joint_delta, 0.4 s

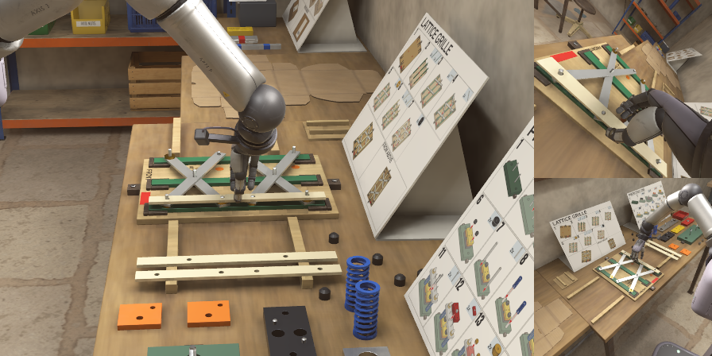R joints 130 31 -8 88 28 -54 -120, 461 -261 45, -11 3 -99, 26 96 0, 28, tips 13 19 105, 18 59 106, 4 60 105, -10 63 103. Torso joints 728. Base. Camera 70 -1491 628, 31 86 -40, 94 -33 1

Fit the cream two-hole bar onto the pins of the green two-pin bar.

R557538420472470421487501t500500500i500501500m500500500r500499500 B500500500
